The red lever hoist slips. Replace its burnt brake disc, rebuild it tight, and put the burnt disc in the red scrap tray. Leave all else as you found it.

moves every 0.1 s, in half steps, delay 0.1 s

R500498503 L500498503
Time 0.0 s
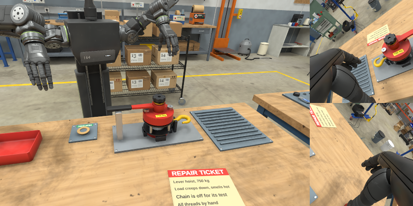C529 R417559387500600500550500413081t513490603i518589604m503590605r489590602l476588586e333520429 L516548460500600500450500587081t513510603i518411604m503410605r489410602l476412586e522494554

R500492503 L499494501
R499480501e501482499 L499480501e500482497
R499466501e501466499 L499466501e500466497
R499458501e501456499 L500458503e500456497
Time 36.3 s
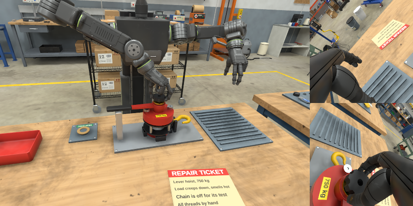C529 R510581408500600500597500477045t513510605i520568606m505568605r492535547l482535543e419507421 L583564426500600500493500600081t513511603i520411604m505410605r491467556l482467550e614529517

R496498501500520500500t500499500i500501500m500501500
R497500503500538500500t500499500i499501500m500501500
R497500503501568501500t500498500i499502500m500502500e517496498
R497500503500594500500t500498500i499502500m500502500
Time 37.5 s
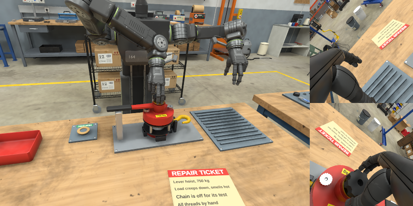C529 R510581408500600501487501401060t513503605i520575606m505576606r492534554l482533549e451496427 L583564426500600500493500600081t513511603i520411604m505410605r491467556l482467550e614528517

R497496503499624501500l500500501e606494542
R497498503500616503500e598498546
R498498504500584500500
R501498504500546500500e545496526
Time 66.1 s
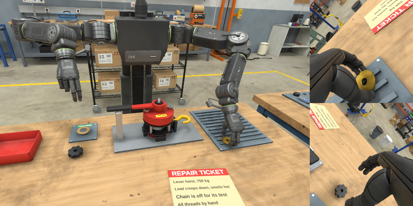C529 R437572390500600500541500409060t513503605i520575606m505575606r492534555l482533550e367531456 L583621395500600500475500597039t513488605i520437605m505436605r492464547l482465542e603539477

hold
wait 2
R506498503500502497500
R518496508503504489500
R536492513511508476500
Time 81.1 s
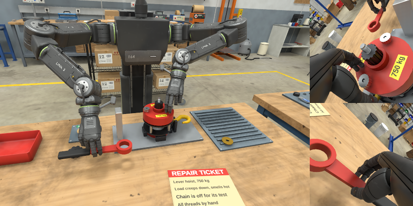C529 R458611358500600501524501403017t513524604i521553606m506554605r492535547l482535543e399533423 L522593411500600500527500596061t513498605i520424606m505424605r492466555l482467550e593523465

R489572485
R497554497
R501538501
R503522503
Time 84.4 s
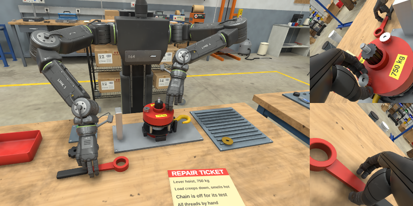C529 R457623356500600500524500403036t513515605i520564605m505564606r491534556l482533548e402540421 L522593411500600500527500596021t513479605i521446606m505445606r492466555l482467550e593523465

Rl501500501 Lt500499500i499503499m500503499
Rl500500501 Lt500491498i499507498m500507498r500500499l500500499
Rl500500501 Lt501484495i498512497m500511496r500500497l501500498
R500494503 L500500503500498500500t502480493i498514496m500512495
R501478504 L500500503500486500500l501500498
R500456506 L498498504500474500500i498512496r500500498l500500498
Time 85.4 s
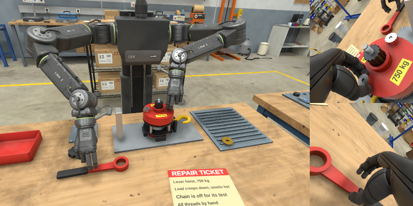C529 R456612357501600499525499403036t513515605i520564605m505564606r491534556l482533550e396532425 L522593411500600500506500600017t512477604i521448606m506446605r492466551l482467546e589524461

R462392562501484501500 L498498504499440499500
R457394566501484501500
R459396567501484501500 Lt504481494m499512495r500499498l500499498
R460400566503484500500 L501500504500496500500
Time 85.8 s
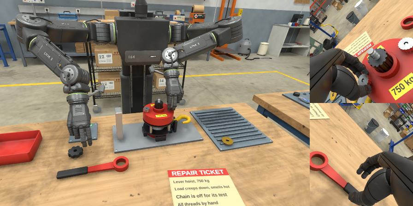C529 R449594366500600499533499406036t513515605i520564605m505564606r491534556l482533550e383525435 L522593411500600500476500597017t511477604i521448606m506446606r492466549l482466544e583521457

R466414558501486499500
R471432545501488499500
R483456529 Lt505481494r500499499
R492478515501496501500
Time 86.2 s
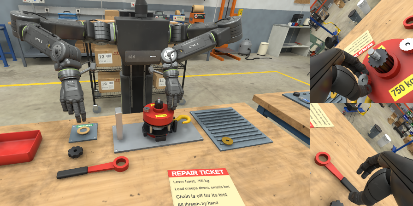C529 R444581375501600499540499408036t513515605i520564605m505564606r491534556l482533550e375525444 L522593411500600500475500597017t512477604i521448606m506446605r492465547l482465543e583522457

hold
hold
L498498504
hold
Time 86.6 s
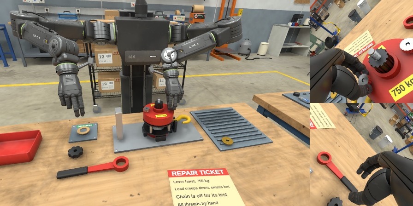C529 R443579376500600500541500409036t513515605i520564605m505564606r491534556l482533550e375524444 L522593411500600500475500597018t513477604i521447606m505446606r492465547l482465543e583521457

Lt502490497i498506498m499506498
Lt501500500i501500500m500501500
Lt500501500i500499500m500499500
Lt500502500i500499500m501499500
L500500503t500502500i499498500m500498500
Lt500503500i500498500
Lt500507500i500490499m500493499r500500502l500500502
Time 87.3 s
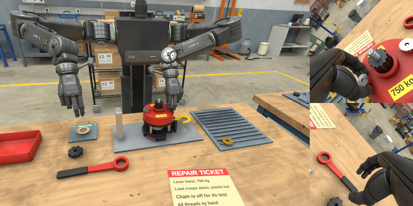C529 R443579376500600500541500409036t513515605i520564605m505564606r491534556l482533550e375524444 L521593412500600500475500597023t513479604i521445606m505442606r492465547l482465543e583521457

Lt500505500i499492499m500493499r500501503l500501503
Lt500503500m500495499r500502506l500501505
Li499499500m500499500r500501505
L516498496m500501500r500500503e503484506
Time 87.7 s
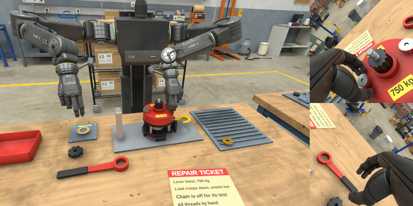C529 R443579376500600500541500409036t513515605i520564605m505564606r491534556l482533550e375524444 L521593412500600500475500597035t513484604i520437605m505436605r492466552l482466547e583522457

L537496488r500500502l500500501e511468517
L536494478r500500502l501501502e508470515
L507496475e489482497
L473496479
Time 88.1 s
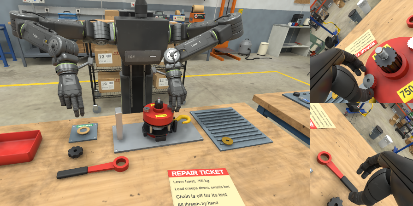C529 R443579376500600500541500409036t513515605i520564605m505564606r491534556l482533550e375524444 L526593409500600500475500597037t512487604i520437605m505437605r492466555l482467549e584517459

L448498485t501497500
L444498507t505494500
L453498540t509489500e464482481
L480500561t507489500e483468499
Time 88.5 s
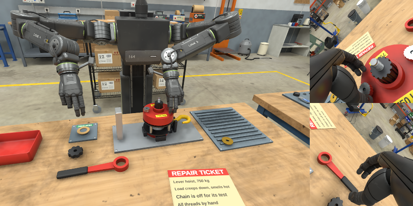C529 R443579376500600500541500409036t513515605i520564605m505564606r491534556l482533550e375524444 L519593408500600500475500597038t511487604i520437605m505437605r492466555l482467550e578517454

L517498563t501498500e511468517
L547498546t499501500e537484531
L564500528i500502500e553494541
L562500500t499502500m498512499e544500533
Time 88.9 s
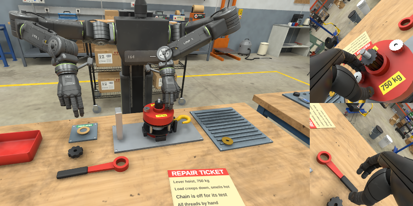C529 R443579376500600500541500409036t513515605i520564605m505564606r491534556l482533550e375524444 L520592415500600499476501597040t513483604i521434606m507427606r492466555l482467550e581513458

L547502465i497507499m498511498e522504515
L515500443i497511499m499503499e492504491
L481500444i499504500m500499500
L455500460i500500501
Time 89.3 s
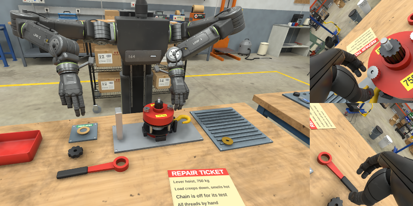C529 R444579376500600500541500409036t513515605i520564605m505564606r491534556l482533550e375524444 L527593410500600500475500597033t513484604i519439605m505439605r492466555l482467550e582513459

L444498480500500500500i501498500
L444498507t506496500
L454498542t511490501e471496483
L480500561t507490500
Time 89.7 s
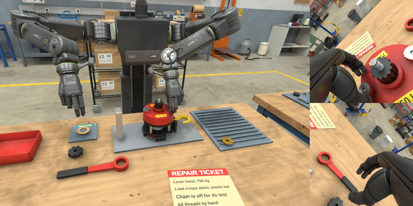C529 R443579376500600500541500409036t513515605i520564605m505564606r491534556l482533550e375524444 L519593408500600500475500597038t511488604i520437605m505438605r492466555l482467550e576514454

L517498560t501497500
L549498545t499500500
L565500530t498502500i500503500
L561500501m498510498
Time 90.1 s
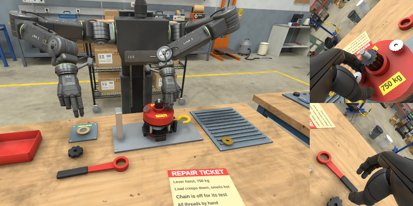C529 R443579376500600500541500409036t513515605i520564605m505564606r491534556l482533550e375524444 L520592415500600500476500597039t514483604i521434605m507428607r492466555l482467550e581513458

L545500467i497508500m499510498e519500515
L515500443i497511500m500503500e490500492
L481500444i499504500m500500501e469500474
L455500460i500500499e458506465
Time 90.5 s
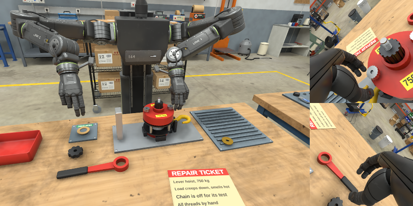C529 R444579376500600500541500409036t513515605i520564605m505564606r491534556l482533550e375524444 L527593411500600500475500597033t513484604i519439606m505439605r492466555l482467550e582513459

L444498480i500498500m500499500e452504465
L446498509t506496500e457502471
L454498542t511490500e471496483
L480498561t507490500
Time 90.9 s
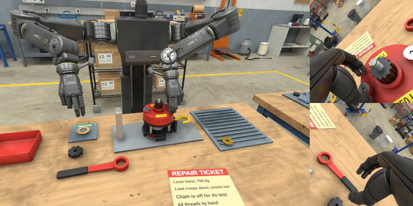C529 R443579376500600500541500409036t513515605i520564605m505564606r491534556l482533550e375524444 L519593408500600501475500597037t511488604i519437605m505438605r492466555l482467550e576513454

L517498560t501497500
L549498545t499501500
L567500529t498502500
L562502500m498510498
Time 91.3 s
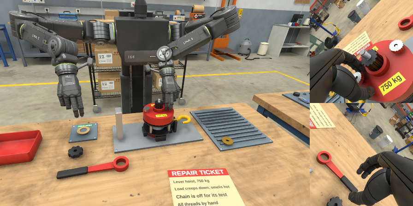C529 R443579376500600500541500409036t513515605i520564605m505564606r491534556l482533550e375524444 L520592415500600499476501597040t514483604i521433606m507428607r492466555l482467550e581513458

L547502465i498508499m499511498e519500515
L515500443i499511499m500503500
L480498442i500503499m500500501
L457498461m500498500
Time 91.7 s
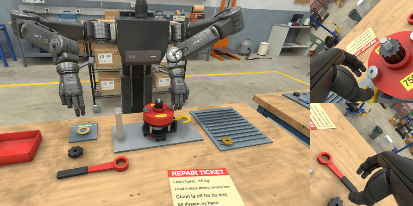C529 R443579376500600500541500409036t513515605i520564605m505564606r491534556l482533550e375524444 L526593409500600501475499597032t513484604i520439605m505439605r492466555l482467550e582513459

L444498480i500498500
L446498509m500499500
L454498542t511490501e471496483
L480500561t508490500e494492500
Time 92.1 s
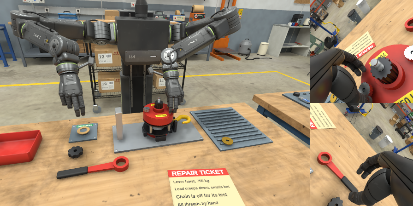C529 R443579376500600500541500409036t513515605i520564605m505564606r491534556l482533550e375524444 L519593408500600501475500597038t510488604i520438605m505437605r492466555l482467550e576513454

L517500560t502497500e522490518
L549498545t499500500
L564500528t498502500i500502500
L548500508m498511498
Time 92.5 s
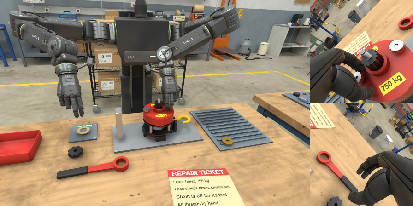C529 R443579376500600500541500409036t513515605i520564605m505564606r491534556l482533550e375524444 L520592415500600500476500597040t514483605i521433605m507428607r492466555l482467550e581512458

L509500483i498508500m499511498
L480500469i498511500m500503500
L474500472i499509499m500499500
L484500485i499507499
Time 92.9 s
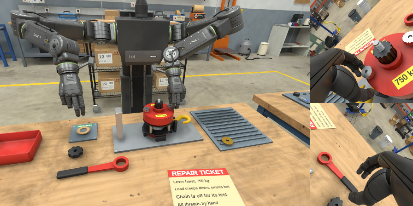C529 R443579376500600500541500409036t513515605i520564605m505564606r491534556l482533550e375524444 L522593412500600500475500597033t513484605i520439605m505439605r492466555l482467550e580513457

Li500501500
Li500497500
hold
hold
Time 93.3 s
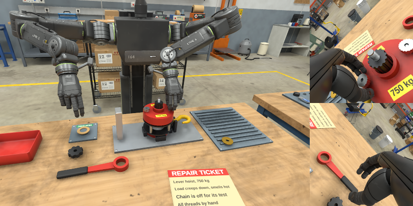C529 R443579376500600500541500409036t513515605i520564605m505564606r491534556l482533550e375524444 L522593412500600500475500597034t513484605i520439605m505438605r492466555l482467550e579513457

hold
hold
L503498500
hold
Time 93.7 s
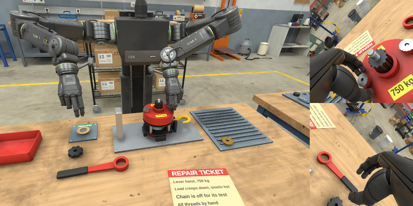C529 R443579376500600500541500409036t513515605i520564605m505564606r491534556l482533550e375524444 L521593412500600500475500597034t513484605i520438605m505438605r492466555l482467550e579513457

hold
L501500501
hold
hold
L524500491e511496509
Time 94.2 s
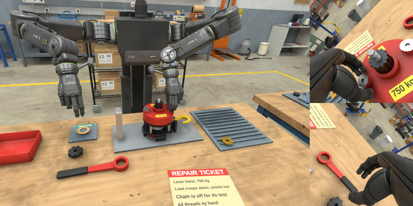C529 R443579376500600500541500409036t513515605i520564605m505564606r491534556l482533550e375524444 L522593411500600500475500597034t513484605i520438605m505438605r492466555l482467550e579513457

L543498482
L528498474
L491498476
L458500481t500498500
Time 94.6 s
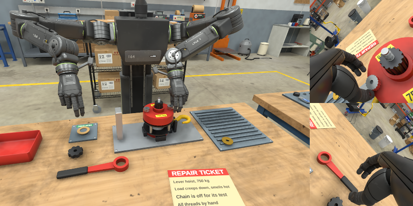C529 R443579376500600500541500409036t513515605i520564605m505564606r491534556l482533550e375524444 L526593408500600501475499597038t510488605i520438605m505438605r492466555l482467550e581513458

L444500492t502495500
L448498523t508491500e467498479
L462498553t511487500e481492491
L498498564e509490510
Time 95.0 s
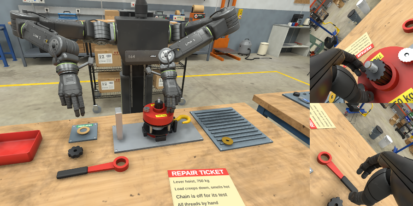C529 R443579376500600500541500409036t513515605i520564605m505564606r491534556l482533550e375524444 L517593410500600500475500597033t513483604i520438605m505438605r492466555l482467550e575513454

L533498557t501500500e534494526
L559498535t498502500e553496538
L567502517t498503500e551500538
L555502483i499505500m499511499
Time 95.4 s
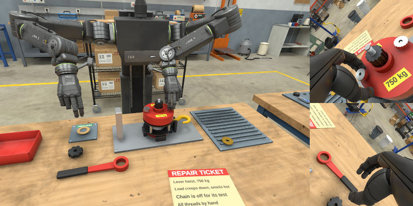C529 R443579376500600500541500409036t513515605i520564605m505564606r491534556l482533550e375524444 L524592416500600500476500597038t513483604i522430605m505434605r492466555l482467550e582512459

L532500452i498510500
L497498440m500501500
L467500449i500501500m500499500
L449500471i500499500e452502465
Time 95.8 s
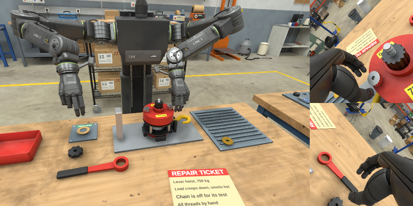C529 R443579376500600500541500409036t513515605i520564605m505564606r491534556l482533550e375524444 L526593408500600501475499597035t510486604i520439605m505438605r492466555l482467550e581513458

L444498492m500499500e452500468
L448498526t510493501i500499500e463496477
L462498553t513488501e482496489
L497500562t505493500e510498508
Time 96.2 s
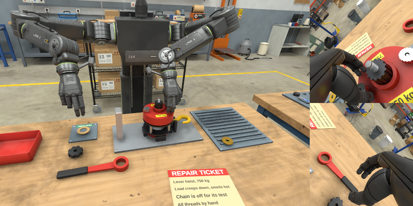C529 R443579376500600500541500409036t513515605i520564605m505564606r491534556l482533550e375524444 L517593410500600500475500597034t513485605i520438605m505438605r492466555l482467550e575512454

L533500554t500499500e536496524
L559498535e551498538
L567500517e552498539
L555500483t499501500m498511499e533502524
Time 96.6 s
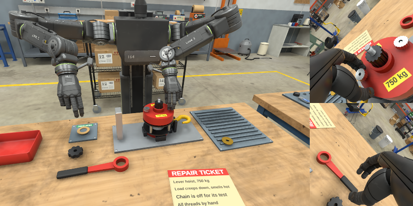C529 R443579376500600500541500409036t513515605i520564605m505564606r491534556l482533550e375524444 L523593416500600500476500597039t513483605i522430606m506434606r492466555l482467550e582512459

L532500452i498510499m499505499e506504503
L497500440m500501500e480506481
L468500450i500501500m500499500e460506468
L449498471e455504465
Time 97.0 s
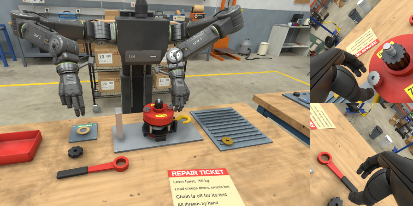C529 R443579376500600500541500409036t513515605i520564605m505564606r491534556l482533550e375524444 L526593408500600501475499597034t510486604i520439605m505439605r492466555l482467550e581512458

L444498492m500499500e455502468
L448498526t510494500i500499500e466500477
L462498553t513489500e483496491
L497500562t505494500e511496509
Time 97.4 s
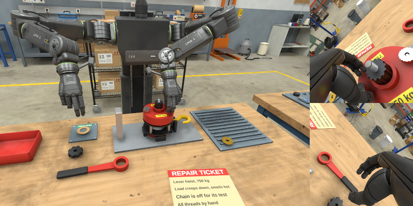C529 R443579376500600500541500409036t513515605i520564605m505564606r491534556l482533550e375524444 L517593410500600500475500597034t513485604i520438605m505438605r492466555l482467550e575512454

L533498554t500499500e534496526
L559498535e549498536
L566500519t498501500e551500538
L552500483m500510499e533502524
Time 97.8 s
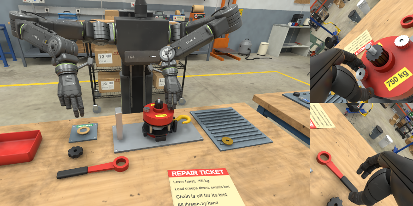C529 R443579376500600500541500409036t513515605i520564605m505564606r491534556l482533550e375524444 L524593416500600500475500597038t513483604i521430605m505435605r492466555l482467550e582511459

L529500449500500500500i499510500m500503500e504506502
L497498438
L468500450i500501500m500499500
L450500472i500499500
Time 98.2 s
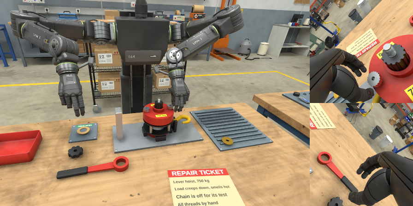C529 R443579376500600500541500409036t513515605i520564605m505564606r491534556l482533550e375524444 L525593407500600501475500597037t507488604i520439605m505438605r492466555l482467550e581512458

L444498492
L449498525t509493501e463500477
L465500554t507488500e481494491
L498500564t502495500e508492509
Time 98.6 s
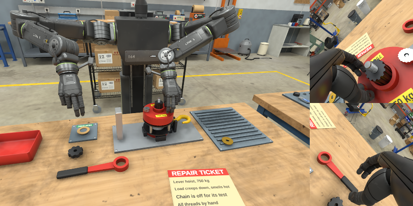C529 R443579376500600500541500409036t513515605i520564605m505564606r491534556l482533550e375524444 L517593410500600500475500597034t513484605i520438605m505438605r492466555l482467550e575512454

L534498555t500499500e534494526
L558498537t499501500e549496536
L561500520
L527500494t499501500m499510498
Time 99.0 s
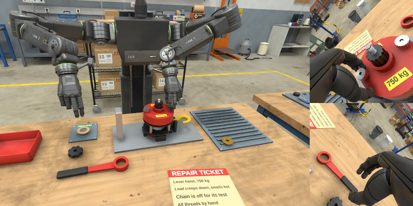C529 R443579376500600500541500409036t513515605i520564605m505564606r491534556l482533550e375524444 L524593416500600499475501597039t513483605i521429606m505435606r492466555l482467550e581511459

L490498471i498510499m500503499
L472498466i499508499
Lm500499500
Li500501500
